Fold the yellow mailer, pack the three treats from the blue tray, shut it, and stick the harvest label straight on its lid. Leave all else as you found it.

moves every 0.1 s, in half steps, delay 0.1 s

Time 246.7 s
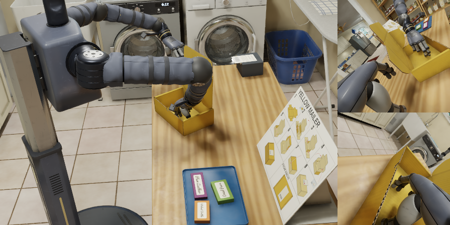C533 R497765643511599510448497586073t515503624i524591626m506591625r490540566l478539559e510663562 L492733715518595473445532577073t515497624i524410625m506409625r490460566l479461560e408664723

L511500501
L513496499501500501500
L499498493
L478502484
L463504476500494500500
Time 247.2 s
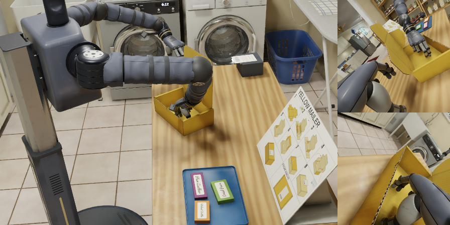C533 R497765643511599510448497586073t516503624i524591626m506591625r490540566l478539559e510663562 L492732714518595474445532577073t515497624i524410625m506409625r490460566l479461560e407663724

L458502468500488500500e432474528
L460502458499480501500
L468502451499474501500
Rt499501501 L475504445497470500500
L484504440496468498500
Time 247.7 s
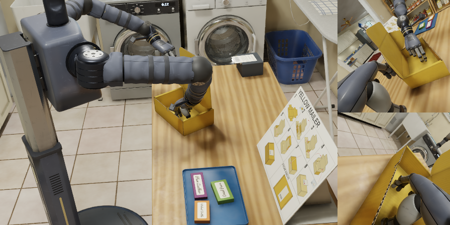C533 R497765643511599510448497586073t515503624i524591626m506591625r490540566l478539559e510663562 L481732705522595477434532568072t515497624i523411625m506409625r490460566l479461560e389657731

L494502436497466497500i501497500
L504500435497464497500i501496500
Rt498501500 L512500447499468499500i501495500
L517500461499476499500i501495500
L518500468499478499500
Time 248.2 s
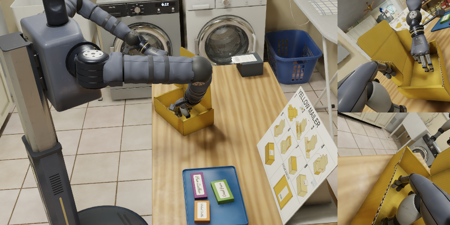C533 R497765643511599510448497586073t515503625i524591626m506591625r490540566l478539559e510663562 L478732690531594483417535543072t515497624i523411626m506409625r490460566l479461560e382654732

L520502471499478499500i502496499
L532500467499474499500
L545498463497470497500
L553498461499468496500
L556502464499466493500i499501500m501497500
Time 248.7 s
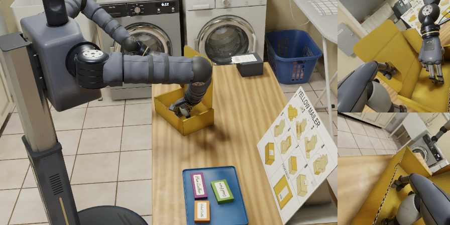C533 R496765643511599510448497586074t515502624i524591626m506591625r490540566l478539559e510663562 L483731681536593490410538521073t515497624i525407625m506411625r490460566l479461560e389653731

L557506474501466492500i499503501
Rt499501501 L556510485501468492500m501496500e560530477
Rt500501501 L544510496501478492500
L530508500501488492500
L517506504500494494500m500497500
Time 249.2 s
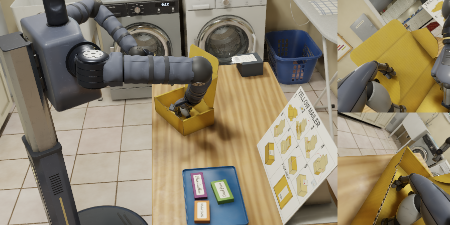C533 R497765643511599510448497586073t515503624i524591626m506591625r490540566l478539559e510663562 L495731675545589501411545495073t515497624i524409626m507410625r490460566l479461560e404661726

L505506503501500499500
L482502500501510504500m499496500
L456500499499518508500
L445504514499526511500
L447508531501532510500m499500500e426468525
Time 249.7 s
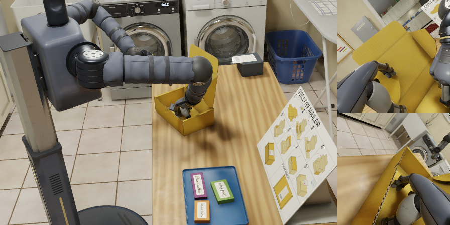C533 R497764643511599510448497586073t515503625i524591626m506591625r490540566l478539559e510663562 L491731675545589500411545499074t515497624i524409626m507407625r490460566l479461560e399661727

L459508547499532508500e425470521
Rt500501500 L468508555501532507500m500501500e430482514
L474508561501534507500m500501500e436494509
L478508562500534506500m500502500
L486506566500530506500m500502500
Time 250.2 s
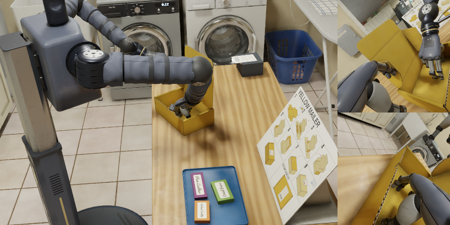C533 R497765643511599510448497586073t515503624i524591626m506591625r490540566l478539559e510663562 L478732686537592488412539527074t515497624i524410626m506407625r490460566l479461560e380656732

Rt501501501 L493504562502526506500
L499502538501516504500
hold
L507504502
hold
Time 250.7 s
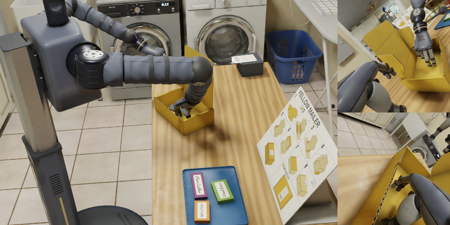C533 R497765643511599510448497586073t515503624i524591626m506591625r490540566l478539559e510663562 L475732698532593483417537543073t515497624i524410626m506409625r490460566l479461560e374657732

hold
hold
L508506501
L510508502
L511508504
Rt500501500
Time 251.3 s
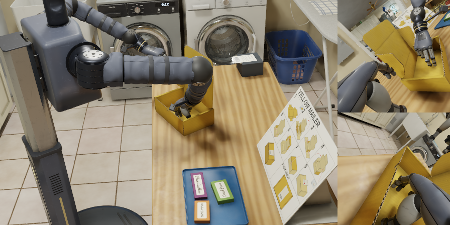C533 R497765643511599510448497586073t515503624i524591626m506591625r490540566l478539559e510663562 L475733698532593483417536543073t515497624i524410626m506409625r490460566l479461560e374658732

hold
hold
hold
R499502496t500498501i499503500m500503500
R499474496t501497501
R493452498508496506500
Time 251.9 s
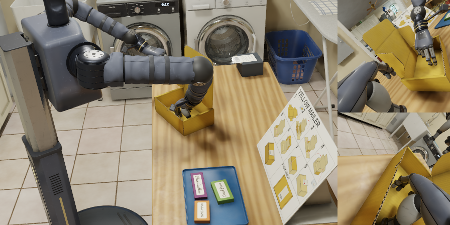C533 R497764643510599510448496585075t515502625i524593626m506592625r490540566l478539559e510663562 L476733699532593483417536543073t515497624i524410626m506409625r490460566l479461560e375658732

R488444495504494502500t500499500 L499498499
R482438492503490500500
R482432486501488499500e503458470
R491428468501482499500e503458452
R500432446501476499500
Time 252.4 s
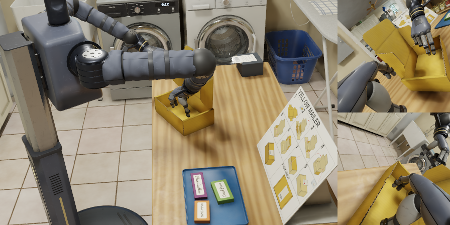C533 R493747640508599514441494580079t515500625i523594626m506594625r490540566l478539559e511653555 L476733699532593482417536543073t515497624i524410626m506409625r490460566l479461560e375658732

R513458424500474500500
R524484409500472500500
R530502401501470499500
R534506403500472497500
R534508403499472499500
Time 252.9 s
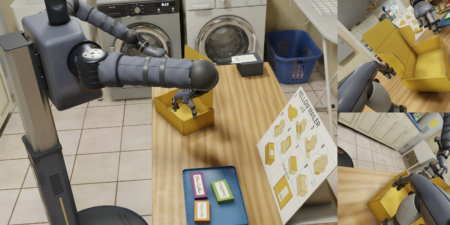C533 R499740618506598518422494562079t515500625i523594626m506594625r490540566l478539559e509651533 L476733698532593483417536543073t515497624i524410626m506409625r490460566l479461560e375658732

R534508403499472499500
R531508403500472497500
R533506401500472497500
R533506401499472499500
R534506403499472499500
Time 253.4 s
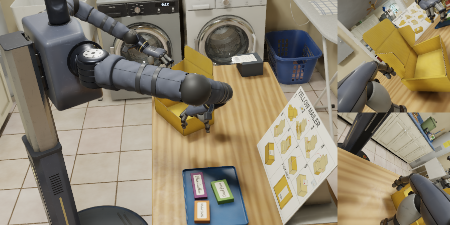C533 R508741591504598520409495540079t515500625i523594626m506594625r490540566l478539559e503653516 L476733698532593483417536543073t515497624i524410626m506409625r490460566l479461560e375658732

R534508403499470499500
R534508403499470499500
R533506404500472497500
R534506403499472496500e490494482
R534506403497472497500e491492487
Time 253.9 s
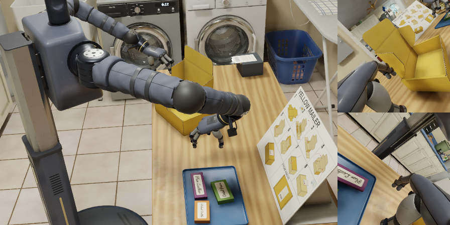C533 R516742565500598521401497514079t515500625i523594626m506594625r490540566l478539559e498654507 L476733698532593483417536543073t515497624i524410626m506409625r490460566l479461560e375658732

R536506404499472499500e494500490
R533506407500472497500e495502491
R531504411500474497500e489506488
R527504422499478499500e492512491
R522506438499482499500e497510497
